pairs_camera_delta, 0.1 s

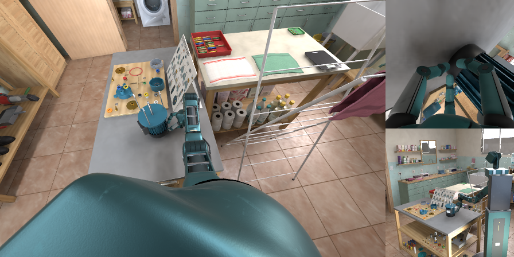R -124 -13 851, -70 40 59, -71 -36 -61, 24, tips 0 -8 152, 21 12 152, -25 14 155. Base. Head 34 57. Camera 737, 0 -54 -84

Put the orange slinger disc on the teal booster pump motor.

position x=-31 y=+4 z=+0 rotation rx=-0.4 ry=-0.5 rz=-0.3 grip=+6 thumb thumb_x=+0 thumb_y=+0 thumb_z=+0 index index_x=+11 index_y=+7 index_z=+4 middle middle_x=+3 middle_y=-2 middle_z=+0 | base forward=+0 left=+0 turn_left=+0.0
